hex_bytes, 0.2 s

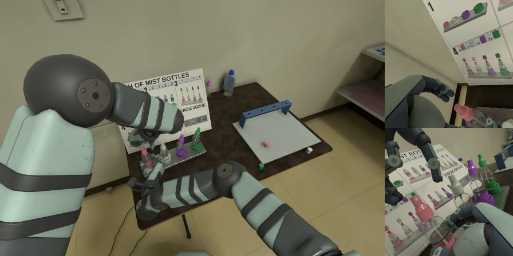R -183 605 367, -64 24 73, 75 0 66, 27, tips 12 19 104, 20 59 105, 6 58 105, -9 36 47. L -180 518 376, 0 100 1, 95 1 -32, 50, tips 13 -8 104, 20 -71 106, 6 -71 105, -8 -34 56. Base. Head 0 48. Camera 661, 0 74 67, 100 0 0

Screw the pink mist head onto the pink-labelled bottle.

800800800800800800D8F8008008008008008008008008008008008007B57E88047FB7FF4625EC800800800800800800800800800800800800800800800800800
